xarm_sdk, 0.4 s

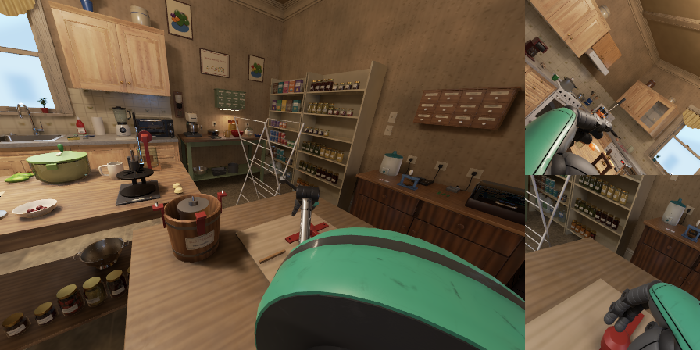R 252 -749 984, 32 -21 -92, -14 -97 17, 46, tips 15 16 125, 24 77 125, 6 77 125, -10 40 66, -21 39 60. L 530 255 1245, 83 -54 9, -51 -82 -25, 96, tips 15 12 123, 21 -106 124, 4 -106 125, -13 -107 122, -28 -104 102. Base. Head -60 18. Camera 76 -81 1386, 45 -82 -35, -86 -50 7
right.set_servo_cartesian([252.0, -748.8, 983.9, 169.3, -20.2, -4.6])
right.set_gripper_position(410)
right.move_thumb(15.3, 16.0, 124.7)
right.move_index(23.6, 77.2, 125.4)
right.move_middle(6.4, 77.4, 125.3)
right.move_ring(-9.7, 40.2, 66.4)
right.move_little(-21.2, 39.2, 59.8)
left.set_servo_cartesian([529.7, 255.3, 1244.9, -70.3, -74.5, -142.1])
left.set_gripper_position(850)
left.move_thumb(15.1, 12.0, 123.1)
left.move_index(21.1, -105.7, 124.2)
left.move_middle(4.0, -106.3, 125.3)
left.move_ring(-12.5, -106.9, 121.6)
left.move_little(-28.1, -104.4, 102.2)
base.move(0.0, 0.0, 0.0)
head.move(-60.1, 18.3)

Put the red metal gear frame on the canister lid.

right.set_servo_cartesian([180.2, -799.6, 932.1, 174.0, -22.0, -21.5])
right.set_gripper_position(411)
right.move_thumb(15.5, 15.8, 124.7)
right.move_index(23.6, 76.6, 125.5)
right.move_middle(6.3, 77.0, 125.4)
right.move_ring(-9.8, 39.9, 65.8)
right.move_little(-21.0, 39.3, 59.9)
left.set_servo_cartesian([529.9, 255.3, 1244.9, -70.4, -74.5, -142.0])
base.move(0.1, -0.2, 0.0)
head.move(-59.9, 18.3)
